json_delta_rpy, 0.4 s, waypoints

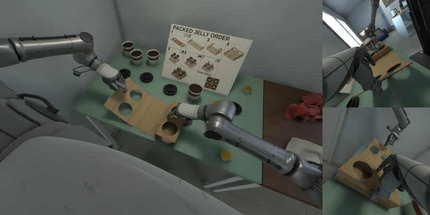R 430 119 56, 0 24 -97, -2 97 24, 48, tips 11 6 134, 16 95 136, 7 47 80, -11 44 71. L 420 436 105, 1 -34 -94, -2 94 -34, 34, tips 14 -14 122, 16 -83 124, 7 -47 81, -11 -43 71. Base. Head 28 57. Camera 114 36 667, 48 26 -84, 47 -88 0

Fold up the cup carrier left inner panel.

{"right": {"position": {"x": 0.0, "y": -0.7, "z": -7.5}, "rotation": {"roll": -1.6, "pitch": 0.1, "yaw": 0.0}, "grip": 0.46, "thumb": {"thumb_x": -0.4, "thumb_y": 0.9, "thumb_z": 0.2}, "index": {"index_x": 0.9, "index_y": -0.8, "index_z": 0.5}, "middle": {"middle_x": 0.0, "middle_y": 0.0, "middle_z": 0.1}, "ring": {"ring_x": 0.0, "ring_y": 0.0, "ring_z": 0.1}}, "left": {"position": {"x": 0.7, "y": -29.6, "z": 24.2}, "rotation": {"roll": 1.4, "pitch": 0.1, "yaw": 0.0}, "grip": 0.17, "thumb": {"thumb_x": 3.0, "thumb_y": -16.5, "thumb_z": -2.1}, "index": {"index_x": -0.3, "index_y": -0.4, "index_z": 0.3}, "middle": {"middle_x": -0.2, "middle_y": 0.0, "middle_z": -0.5}, "ring": {"ring_x": 0.0, "ring_y": 0.0, "ring_z": -0.7}}, "base": {"forward": 0.1, "left": 0.0, "turn_left": 0.0}}
